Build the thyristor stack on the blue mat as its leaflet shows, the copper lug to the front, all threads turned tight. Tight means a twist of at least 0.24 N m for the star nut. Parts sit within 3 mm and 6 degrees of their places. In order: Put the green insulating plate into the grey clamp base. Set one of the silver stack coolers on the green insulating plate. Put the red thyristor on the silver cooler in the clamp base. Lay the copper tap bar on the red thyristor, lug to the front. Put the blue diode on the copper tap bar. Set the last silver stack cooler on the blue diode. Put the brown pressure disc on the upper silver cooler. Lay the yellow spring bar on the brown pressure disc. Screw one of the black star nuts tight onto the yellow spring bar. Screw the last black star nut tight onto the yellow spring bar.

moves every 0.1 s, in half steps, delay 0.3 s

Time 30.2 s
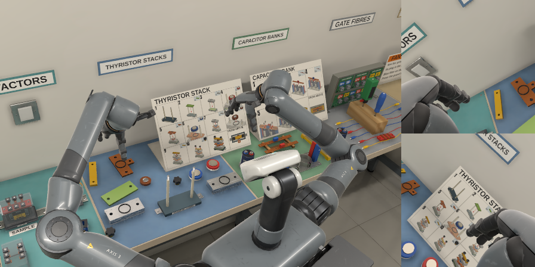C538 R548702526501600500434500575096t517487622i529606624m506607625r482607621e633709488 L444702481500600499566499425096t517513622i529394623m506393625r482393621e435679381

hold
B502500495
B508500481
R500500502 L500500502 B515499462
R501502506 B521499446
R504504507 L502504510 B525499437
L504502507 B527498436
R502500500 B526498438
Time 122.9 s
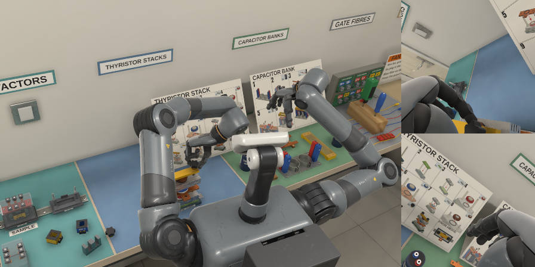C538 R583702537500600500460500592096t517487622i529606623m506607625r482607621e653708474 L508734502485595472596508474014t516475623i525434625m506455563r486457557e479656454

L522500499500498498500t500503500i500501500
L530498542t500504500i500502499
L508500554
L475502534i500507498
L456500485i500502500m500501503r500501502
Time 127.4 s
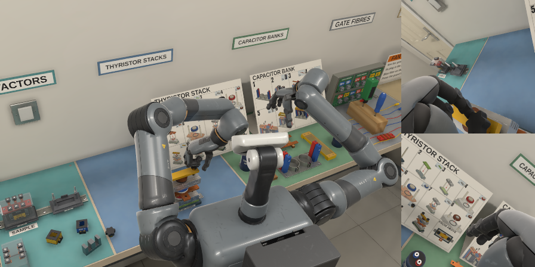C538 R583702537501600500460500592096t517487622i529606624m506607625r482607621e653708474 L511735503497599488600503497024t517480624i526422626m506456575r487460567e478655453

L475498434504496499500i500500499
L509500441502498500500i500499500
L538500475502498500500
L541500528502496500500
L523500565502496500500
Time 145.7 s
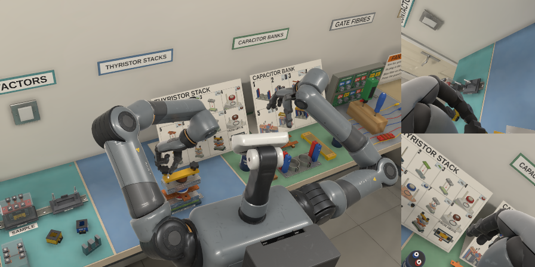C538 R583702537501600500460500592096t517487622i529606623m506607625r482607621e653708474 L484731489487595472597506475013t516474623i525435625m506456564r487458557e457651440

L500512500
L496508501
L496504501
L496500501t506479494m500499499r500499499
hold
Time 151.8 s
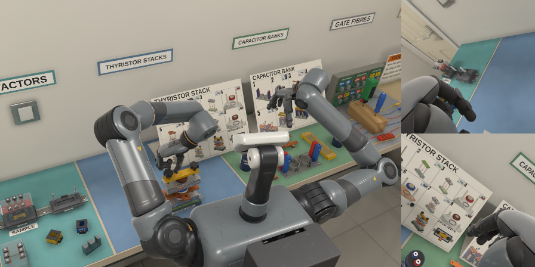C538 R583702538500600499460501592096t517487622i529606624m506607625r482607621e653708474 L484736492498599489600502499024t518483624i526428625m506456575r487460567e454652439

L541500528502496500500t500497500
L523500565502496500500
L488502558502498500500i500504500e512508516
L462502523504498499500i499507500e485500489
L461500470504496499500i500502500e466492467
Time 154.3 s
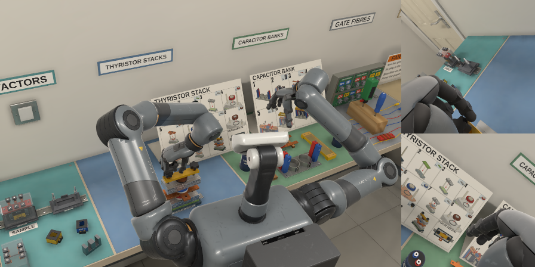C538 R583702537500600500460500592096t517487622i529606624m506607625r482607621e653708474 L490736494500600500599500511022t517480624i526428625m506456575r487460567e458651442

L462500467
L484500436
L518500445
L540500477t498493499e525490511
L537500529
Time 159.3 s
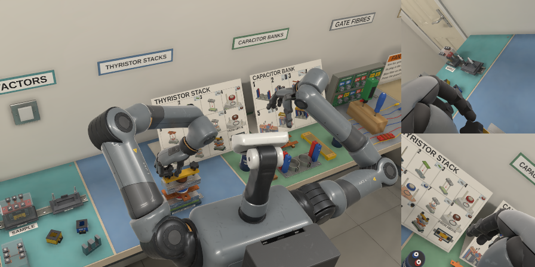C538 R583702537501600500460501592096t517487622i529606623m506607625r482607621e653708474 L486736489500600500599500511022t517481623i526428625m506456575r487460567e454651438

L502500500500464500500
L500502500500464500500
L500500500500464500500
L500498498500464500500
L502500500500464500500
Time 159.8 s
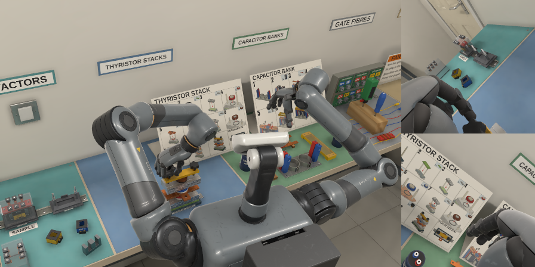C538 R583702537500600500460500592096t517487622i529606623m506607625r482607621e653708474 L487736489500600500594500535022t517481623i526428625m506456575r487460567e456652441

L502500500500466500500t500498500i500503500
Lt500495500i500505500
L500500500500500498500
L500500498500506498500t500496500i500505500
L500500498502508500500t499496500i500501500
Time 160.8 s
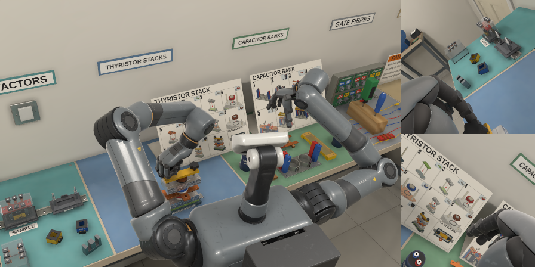C538 R583702537500600500460501592096t517487622i529606623m506607625r482607621e653708474 L487736489501600500587499549014t517475623i525433625m506456574r487460566e457653442

L500498500500536500500i498528488m500500497r500500497
L500498500500538500500m500500497r500500497
L500498500500538500500m500500497r500500497
L500498500500538500500
L500498500500538500500m500500497r500499497
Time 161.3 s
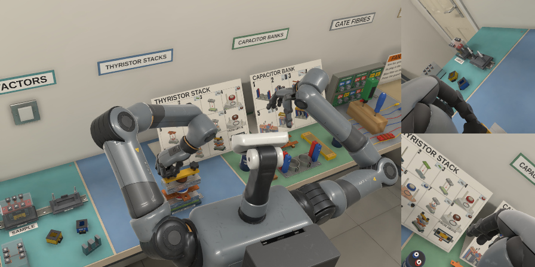C538 R583702537500600500460501592096t517487622i529606624m506607625r482607621e653708474 L486736489500600500599500517012t516473623i525434625m506456569r487460561e455651438

L500498500502536500500
L500498500502536500500
L500498500500538500500t505473491i498529488m500499498r500499499e486492474
L500498500500538500500
L500498500500538500500
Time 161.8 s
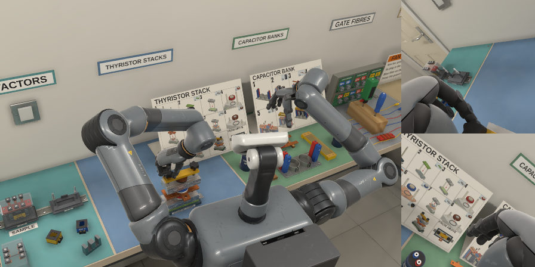C538 R583702537500600500460500592096t517487622i529606624m506607625r482607621e653708474 L486736489500600500598500482012t516473623i525434625m506456565r487459557e450650433

L500498502500538500500
L500498502500538500500
L500498502502538500500
L500498502502538500500
L503498503500538500500
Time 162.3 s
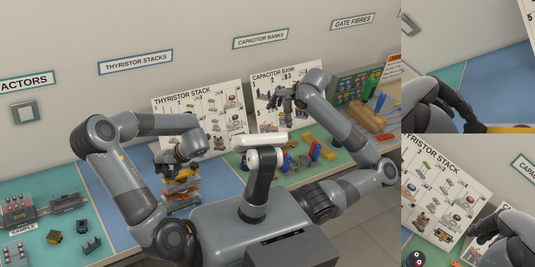C538 R583702537501600500460500592096t517487622i529606624m506607625r482607621e653708474 L486736489500600500588500453013t518474623i525433625m506455564r487458557e446649428

L503498503500538500500
L503498503500540500500t500472490r500499500
L503498503502540500500e476510466
L503498503502540500500
L503498503500540500500
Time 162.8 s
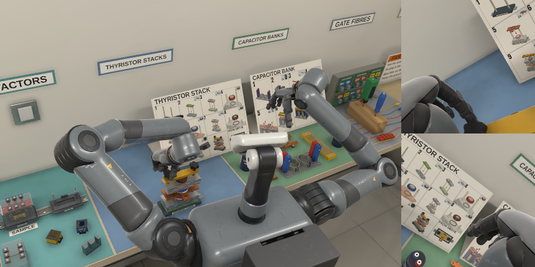C538 R583702537501600500460500592096t517487622i529606623m506607625r482607621e653708474 L485736489500600500565500424013t520474623i525434625m506455564r486458557e438653418

L503498503500540500500
L502498502500540500500
L504498501500540500500
L504498501500540500500t497472490
L504498501502540500500
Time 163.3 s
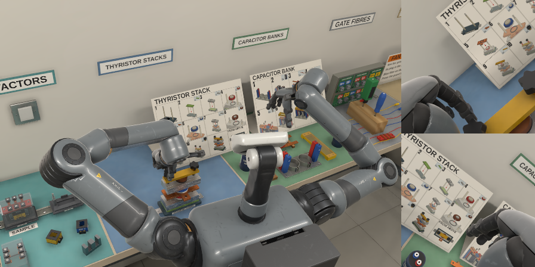C538 R583702537501600500460501592096t517487622i529606624m506607625r482607621e653708474 L485736490500600500538500407014t521474623i525433625m506455564r486457557e433655412

L504498501500540498500t495471490
L502500500500538498500
L496500501500526500500
R494498499 L488498501
Li498525489
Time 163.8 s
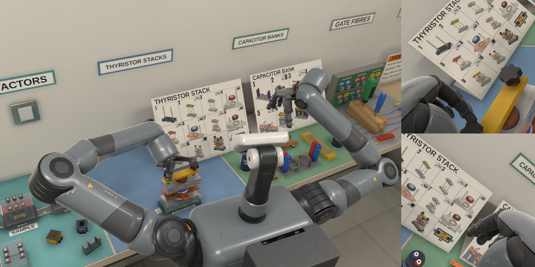C538 R584702537500600500460500592096t517487622i529606623m506607625r482607621e653708474 L487736490500600500500500400012t518474623i525436625m506455564r486457557e427662404

R494500501
hold
L486500501498514500500
L486500503498528500500e495510487
L486498503498534500500
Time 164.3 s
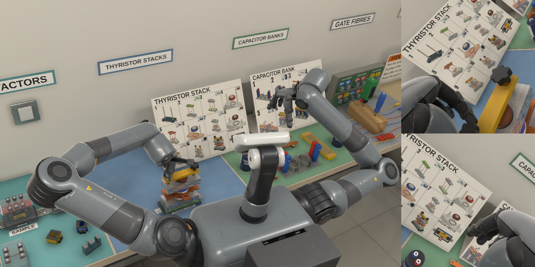C538 R584702537500600500460500592096t517487622i529606624m506607625r482607621e653708474 L487736490500600501496501400012t518473623i525436625m506455564r486457557e426663403

R496498499 L488500503500534500500
R498500498 L489500505500536500500
L487500505500534500500t495473490e485532497
R496500501 L487500505500522500500e487528499
hold
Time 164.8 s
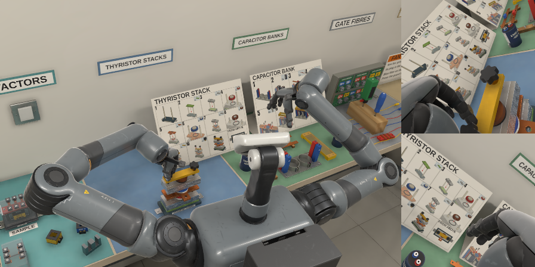C538 R584702537500600500460500592096t517487622i529606624m506607625r482607621e653708474 L487736490500600500467500405011t522473623i525436625m506455564r486457557e424667401

hold
Lt492473490
Lt493480493i498520492
L485498507t498493498i500507498
L485496507t500501500i500499500
Li500499500
L489492505t498501500i500499500
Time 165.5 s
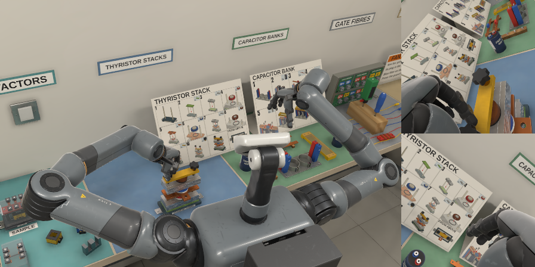C538 R584702537500600500460500592096t517487622i529606624m506607625r482607621e653708474 L488736490500600500459500409011t522473623i525436625m506455564r486457557e423670400

L492484502t498500500i500499500e496512499
R500500500 L496472499498498500500t499501499i500499499e493518495
L491462486498488500500t498507499i501492499m500501505r500502504
L482460473500478500500t496512500i501486500m500500506r500501505
L475468462500472500500t496513500i501486500m500500506r500501505
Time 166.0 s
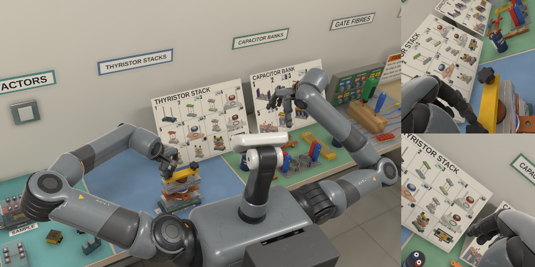C538 R583702537501600500460501592096t517487622i529606623m506607625r482607621e653708474 L485733491500600500458500409017t522477624i525431625m506455564r486457557e422672399

L470478458500468500500i501492500m500500506r500501505
L468484458500466500500t498504500i500497500m500501505r500501504
L468484458500466500500r500501504
L468484458498466500500
L468486458498466500500
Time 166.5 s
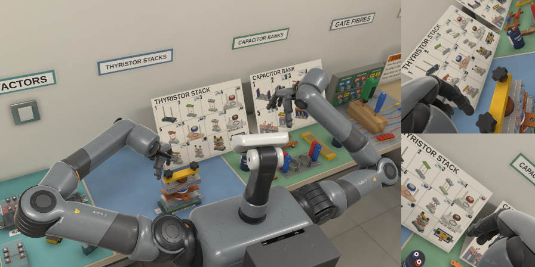C538 R583702537500600500460500592096t517487622i529606624m506607625r482607621e653708474 L480725482500600500481500402038t518490623i527417624m506456572r487459564e422673385

L474488465498472500500
L482490473500480500500
L491494486500488500500
hold
hold
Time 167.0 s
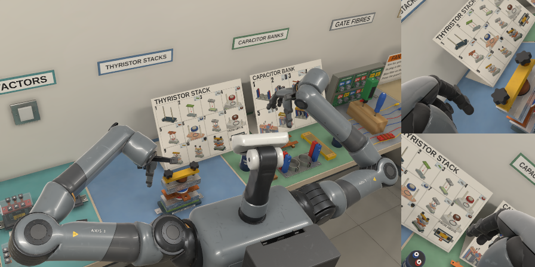C538 R583702537500600500460500592096t517487622i529606624m506607625r482607621e653708474 L472721472500600500510500400039t517491623i527416625m506457574r487460567e425676372

hold
hold
hold
hold
hold
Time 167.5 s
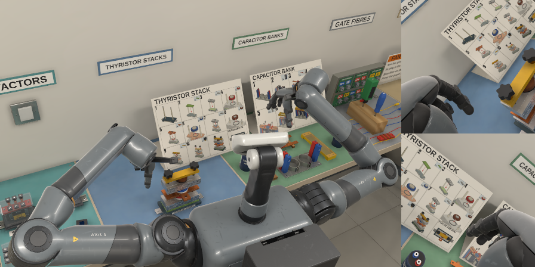C538 R583702537500600500460500592096t517487622i529606623m506607625r482607621e653708474 L471721471500600500513500401039t517491623i527416625m506457574r487460567e425676372

hold
hold
hold
hold
hold
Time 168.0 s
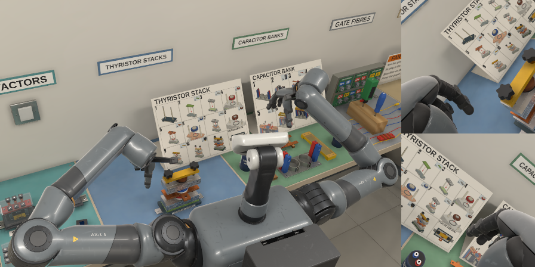C538 R583702537500600500460500592096t517487622i529606624m506607625r482607621e653708474 L471721471500600500513500401039t517491623i527416625m506457574r487460567e425676372

hold
hold
hold
hold
hold
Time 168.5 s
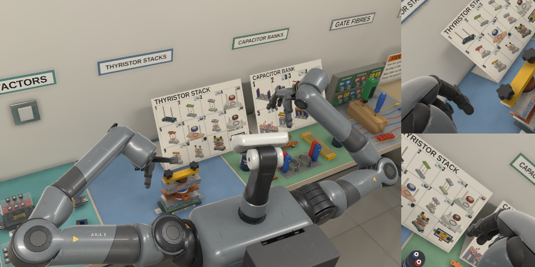C538 R583702537500600500460500592096t517487622i529606623m506607625r482607621e653708474 L471721471500600500513500401039t517491623i527416625m506457574r487460567e425676372

done
